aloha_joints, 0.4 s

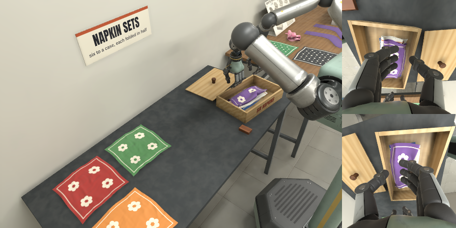R joints 127 16 -125 96 -64 32 -14, 552 -101 165, 0 0 -100, -100 0 0, 25, tips 0 -33 145, 23 9 147, 0 10 147, -23 9 147. L joints 127 16 -125 95 -63 32 -13, 554 93 166, 0 0 -100, 100 1 0, 24, tips 0 33 145, 23 -9 147, 0 -9 146, -23 -9 146. Torso joints 651. Base. Camera -163 1035 934, 63 -44 -64, -63 -77 -9
[2.211, 0.283, -2.180, 1.665, -1.102, 0.563, -0.229, 0.19, 0.000, 0.033, 0.145, 0.023, -0.009, 0.147, 0.000, -0.009, 0.146, -0.023, -0.009, 0.146, 2.209, 0.287, -2.177, 1.668, -1.112, 0.562, -0.247, 0.20, 0.000, -0.033, 0.145, 0.023, 0.009, 0.147, 0.000, 0.010, 0.147, -0.023, 0.009, 0.147, 0.651, 0.000, 0.000, 0.000]

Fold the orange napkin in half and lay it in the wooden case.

[2.211, 0.286, -2.179, 1.668, -1.102, 0.562, -0.229, 0.19, 0.000, 0.033, 0.145, 0.023, -0.010, 0.147, 0.000, -0.009, 0.147, -0.023, -0.009, 0.146, 2.211, 0.287, -2.175, 1.670, -1.113, 0.562, -0.245, 0.20, 0.000, -0.033, 0.145, 0.023, 0.010, 0.147, 0.000, 0.010, 0.147, -0.023, 0.010, 0.147, 0.651, -0.005, 0.054, 0.009]
